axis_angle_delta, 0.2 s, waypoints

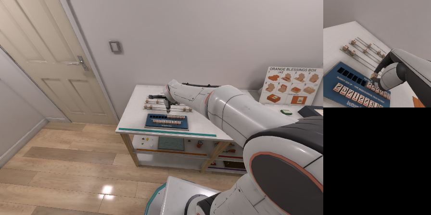R 554 275 89, 2 -1 -100, 98 18 2, 6, tips 22 47 176, 23 84 179, 9 64 89, -15 60 80, -31 59 72. Base. Camera 20 179 633, 69 19 -70, 27 -96 0

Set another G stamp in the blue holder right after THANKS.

position: -2.1 0.9 -0.2; rotation: -0.01 1.00 0.09 0.7; gripper: 0.0; thumb: 0.1 1.1 -0.3; index: 0.1 -0.9 -0.3; middle: 0.0 0.0 0.0; ring: 0.0 0.0 0.0; little: 0.1 0.0 0.0
base: 0.0 0.0 0.0
